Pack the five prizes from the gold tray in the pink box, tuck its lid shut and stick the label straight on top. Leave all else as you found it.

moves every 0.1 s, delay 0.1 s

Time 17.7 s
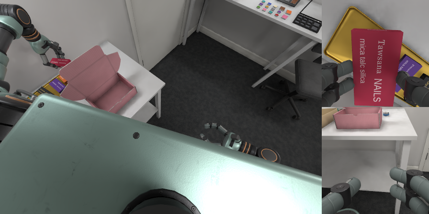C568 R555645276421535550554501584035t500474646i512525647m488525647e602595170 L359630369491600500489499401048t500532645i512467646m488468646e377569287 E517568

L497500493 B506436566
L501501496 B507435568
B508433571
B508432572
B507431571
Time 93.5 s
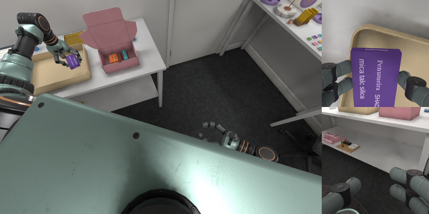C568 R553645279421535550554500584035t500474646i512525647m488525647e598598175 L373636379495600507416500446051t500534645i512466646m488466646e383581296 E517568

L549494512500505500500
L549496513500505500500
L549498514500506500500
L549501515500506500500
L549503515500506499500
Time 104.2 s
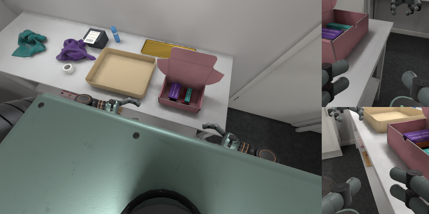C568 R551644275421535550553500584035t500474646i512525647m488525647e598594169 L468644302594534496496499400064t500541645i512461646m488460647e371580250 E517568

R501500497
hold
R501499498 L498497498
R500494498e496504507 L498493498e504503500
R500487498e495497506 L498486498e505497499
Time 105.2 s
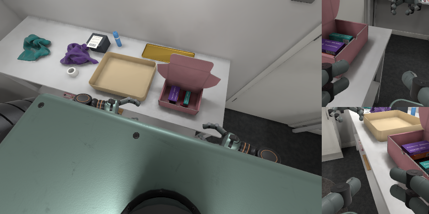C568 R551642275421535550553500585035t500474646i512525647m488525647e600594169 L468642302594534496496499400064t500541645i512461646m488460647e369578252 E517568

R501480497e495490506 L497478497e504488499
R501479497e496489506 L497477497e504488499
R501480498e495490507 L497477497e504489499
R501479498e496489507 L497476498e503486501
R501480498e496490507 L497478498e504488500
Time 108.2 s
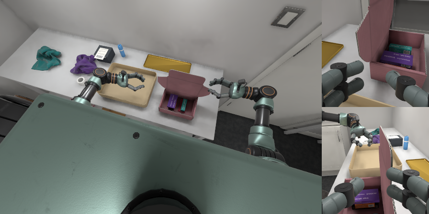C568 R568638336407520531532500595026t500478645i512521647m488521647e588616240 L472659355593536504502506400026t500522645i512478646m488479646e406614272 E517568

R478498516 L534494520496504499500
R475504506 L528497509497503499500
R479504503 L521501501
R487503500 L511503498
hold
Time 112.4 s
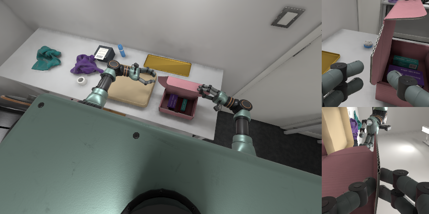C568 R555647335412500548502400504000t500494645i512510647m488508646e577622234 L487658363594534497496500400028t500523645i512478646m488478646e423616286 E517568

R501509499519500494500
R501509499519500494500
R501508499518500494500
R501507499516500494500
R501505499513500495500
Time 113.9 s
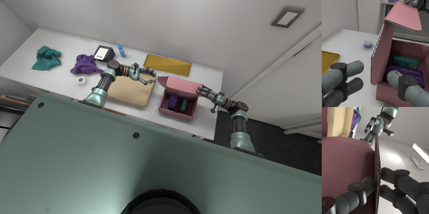C568 R555651335412494547491404472003t500492645i512513648m488511647e577621238 L487658363594534497496500400028t500523645i512478646m488478646e423616285 E517568

R499493497480500506500t500487500i500511498m500512499
R500493498480500506500i500510498m500512499
R501493498481500506500i500508498m500506500
R503493497481500506500
R510493493484500505500m500499500
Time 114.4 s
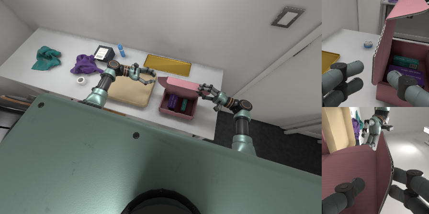C568 R555648335412501548501400504028t500479645i512525646m488523646e577622233 L487658363594534497496500400028t500523645i512478646m488478646e423616285 E517568

R518493490486500504500i500497501
R526496488485502505500i500495501m500499500
R530499490481504507500i500495501
R530503494475506509500
R527505499471507510500
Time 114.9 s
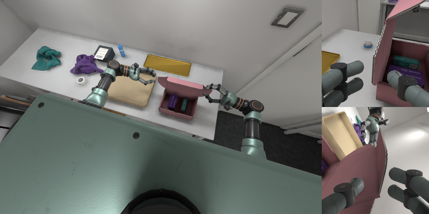C568 R564646331413508548511407534029t500477645i512524646m488522646e584620229 L487658363594534497496500400028t500523645i512478646m488478646e423616285 E517568

R526507501469508510500
R525508501468509510500
R524508501467510511500
R522509501468509511500
R516511501470508510500
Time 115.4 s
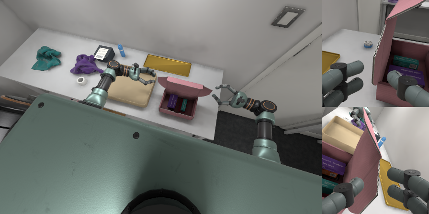C568 R580649332418521553536446577028t500477645i512522646m488522646e592617229 L487658363594534497496500400028t500523645i512478646m488478646e423616285 E517568

R509514502471508509500 L500501498
R499515502475507508500 L506503498
R492516503480506507500 L513505497
R485515505487504504500 L516506497
R480513508493502502500 L517506497
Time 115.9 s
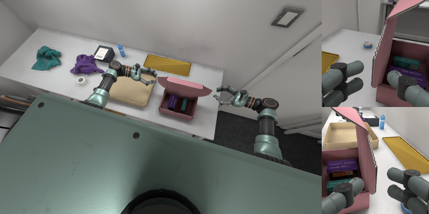C568 R583657334420532550551494586028t500477645i512522646m488522646e592616234 L490659363594534497496500400028t500523645i512478646m488478646e425617285 E517568

R479510510497501501500 L516506498501500501500
R481508510 L514505498
R488504505 L508503498
hold
L499500498500500500500
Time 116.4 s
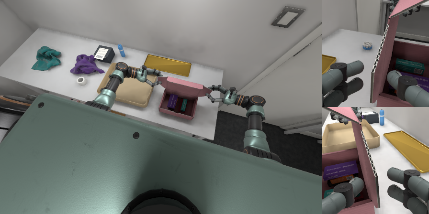C568 R574662339420534549553501585028t500477645i512522646m488522646e586617239 L498662362594535497496500400028t500523645i512478646m488478646e431618285 E517568

hold
R500500498
hold
hold
R499500499 L498499497
hold
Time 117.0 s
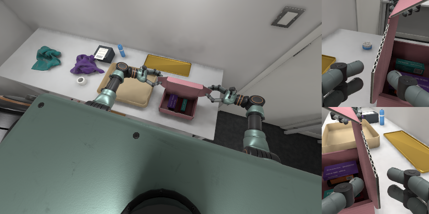C568 R574662339420534549553501585028t500477645i512522646m488522646e586617239 L498662362594535496496500400028t500523645i512478646m488478646e431618286 E517568

hold
hold
Rt500504500i500495500m500496500 Lt500495500i500504500m500505500
hold
Rt500504500i500495500m500496500 Li500504500
Rt500504500i500495500m500496500 Lt500496500i500504500m500505500
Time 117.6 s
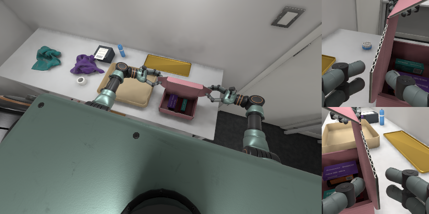C568 R574662339420534549553501585022t500480645i512519646m488520646e586617239 L498662362594535496496500400022t500520645i512481646m488481646e430618285 E517568

Rt500504500i500495500m500496500 Lt500496500i500504500m500505500
Rt500504500i500495500m500496500 Lt500496500i500504500m500505500
Rt500504500i500495500m500496500 Lt500496500i500504500m500505500
Rt500504500i500495500m500496500 Lt500496500i500504500m500505500
Rt500504500i500495500m500496500 Lt500496500i500504500m500505500
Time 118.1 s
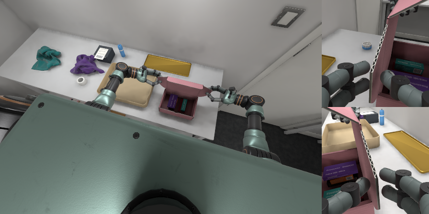C568 R574662339420534549553501585010t500486645i512512647m488514646e586617239 L498662362594535496496500400010t500514645i512486646m488487647e430618285 E517568

Rt500504500i500495500m500496500 Lt500496500i500504500m500505500
Rt500504500i500495500m500496500 Lt500496500i500504500m500505500
Rt500499500i500496500m500496500 Lt500498500i500504500m500500499
Ri500499500m500496500 Lt500501500i500504500m500500499
Rt500503499i500497499m500499500 Li500504500
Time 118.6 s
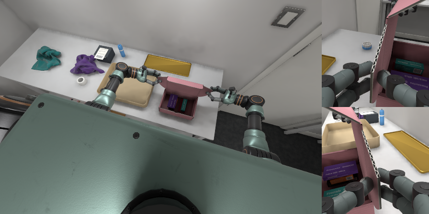C568 R574662339420534549553501585001t500489646i512507647m488509647e586617239 L498662362594535496496500400001t500510646i512492646m488491647e430618285 E517568

Rt500510496i500495497m500497498 Lt500494498i500502499m500506499
Rt500514494i500491495m500494496 Lt500489495i500505497m500509497
Rt500513494i500490495m500492496 Lt500486494i500507496m500512496
Li500508496m500511495
R499500497500503499500 L499500497500497500500
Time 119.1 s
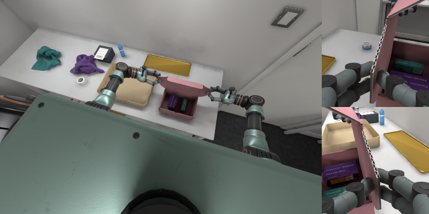C568 R574662339420534549553501585000t500491645i512505646m488508646e586617239 L498662362594534496496500400000t500508645i512493646m488492647e430618285 E517568

R498499495500508499500 L499500495500492500500m500511495
R497499492500513499500t500511495 L498500492500487500500
R496499489501517499500 L499500489500483500500
R494499489501519500500 L500501488500480499500
R493500489501520500500 L500501487500480499500
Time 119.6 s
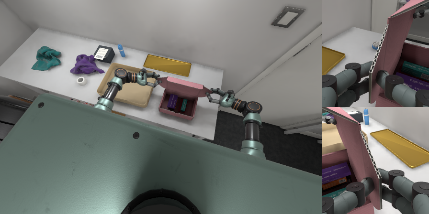C568 R573662337432535564569500573000t500491645i512505646m488509646e582621227 L498662360593535515516500401000t500508645i512494646m488492647e426621274 E517568

R491500490500520500500 L501501487500480500500
R488500490500520500500 L504500486500480500500t500489495m500513494
R485500490501520501500t500510496m500489496 L507501484500480499500
R482500490501518501500 L509501482500482499500
R480500492500515500500 L511501482500485499500
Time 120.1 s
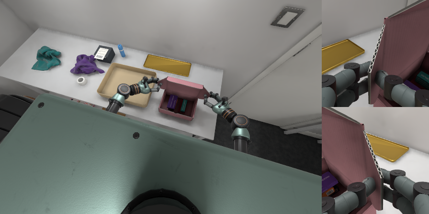C568 R569662333459535584590500544000t500493644i512507647m488509646e570624208 L498662354581534547550500413000t500507644i512492646m488491646e426624252 E517568

R480501494500512500500i500487495m500491496 L513501484500488500500
R480502495501509500500 L513502485500491500500t500490495i500510495
R480504495500506500500i500487494m500494497 L513504485500494500500i500511495m500510496
R482506493500503500500i500488495m500495498 L511507484500496500500
R484508491500501500500 L508509483
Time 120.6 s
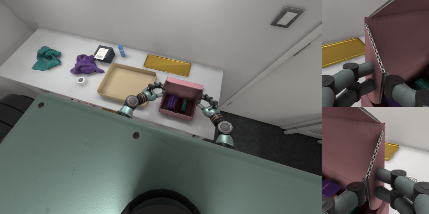C568 R560662330476535591597500526000t500491646i512508647m488506645e552624200 L504662347571534561565500424000t500509645i512491646m488494646e437624235 E517568

R485511489 L506513483i500510497m500508497
R487514489499499500500t500512494m500497499 L504515483
R489517489 L502518484
R491518489 L501518486
R492519490 L501519487
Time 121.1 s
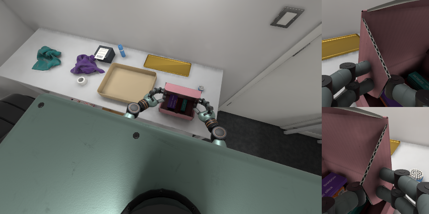C568 R556667325478534592597499523002t500491646i512512648m488507646e546622197 L504667341570533564567501426002t500509646i512487647m488492647e441622229 E517568

R492520491 L501520488
R493521492 L501521489i500515495
R494521493 L501521491
R496521494 L500521493
R498521494 L498521494
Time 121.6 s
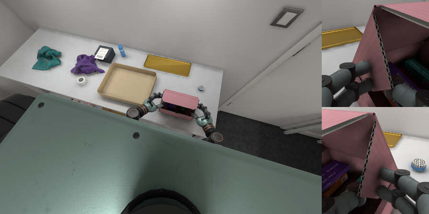C568 R555675320478534592597499523002t500491645i512512648m488508646e546622195 L503675336570533564567501426002t500509645i512487647m488491647e440622228 E517568

R499517496 L498517496
R500511498 L499511498i500515494m500511495
hold
Ri500483493
hold
R500501500500500500500
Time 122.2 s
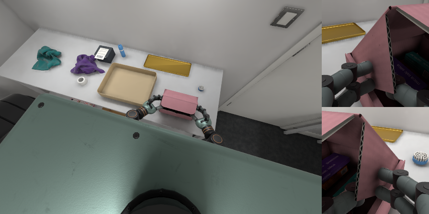C568 R556679319478534591597500524002t500490646i512511648m488507646e547622196 L502679335570533563567501426002t500510646i512489647m488493646e439622229 E517568

hold
Rt500513494i500482492m500497499
Li500514494m500508496
R500501499500500500500
hold
hold
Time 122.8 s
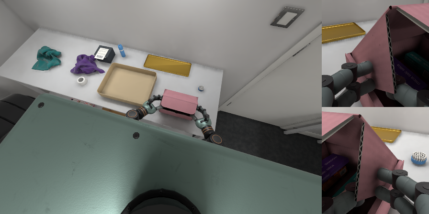C568 R556678319480534592598500522001t500489646i512509647m488506646e546622195 L502679335570534563567500426002t500510646i512489646m488493646e439622228 E517568

hold
Rt500510496i500488495m500498499
R499504499499496500500t500503499i500496499m500499500
R499506498499495500500t500499500i500501500m500501500
Rt500498500i500502500m500502500
Rt500497500i500503500m500504500
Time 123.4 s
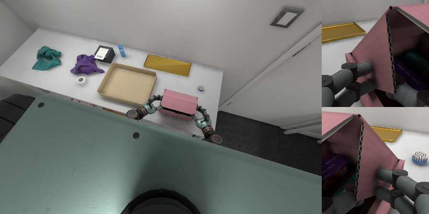C568 R555679318478534591597500524004t500488646i512510648m488507646e547622195 L502679335570534563567500426002t500510646i512489646m488493646e439622229 E517568

Rt500497499i500505499m500505500
Rt500487499i500514499m500514501
Rt500481499i500519499m500521500
Rt500476500i500524500m500527501
Rt500475500i500526500m500528500
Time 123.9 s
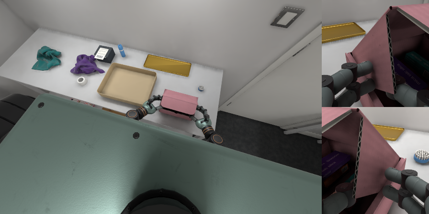C568 R555680318476535591597500525029t500475646i512523647m488520646e547622195 L501679335570534563567500426002t500510646i512489646m488493646e439622228 E517568

Rt500474500i500527500m500529500
Rt500481500i500520500m500521500
Ri500512499
hold
hold
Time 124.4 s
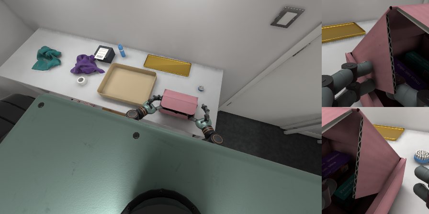C568 R555680318476535591597500525096t500443646i512556647m488556647e547622195 L501679335570534563567501426002t500510646i512489646m488493646e439622228 E517568

Li500515494m500507497
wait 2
R499501499
hold
R499501498
R499501497
R498501495
R496501487
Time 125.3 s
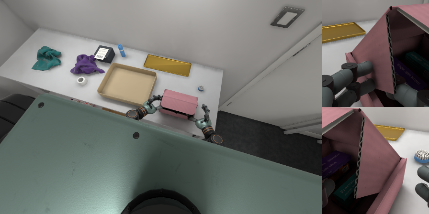C568 R555680318476535591597500525099t500442646i512558646m488557647e547622195 L501679335570534563567500426002t500510646i512489646m488493646e439622228 E517568

R494501478500499500500
R495499471499497500500
R500494471498494500500
R514486480495487500500
R524478489492479499500
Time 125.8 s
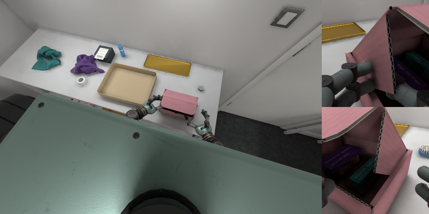C568 R553678307472536589596500529099t500442646i512558646m488557647e548619186 L502679335570534563567500426002t500510646i512489646m488493646e439622228 E517568

R525475499490475499500
R519474506490474499500
R511475512490475500500
R504475516489475500500
R498476519489475499500
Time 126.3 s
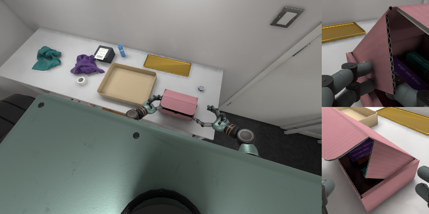C568 R562666307439549562575508566099t500442646i512558646m488557647e577619192 L501679335570534563567501426001t500510645i512490646m488493646e438622229 E517568

R492477522490475499500
R484480524491477499500
R476484524491479499500
R470490522493484500500
R466496519495488500500
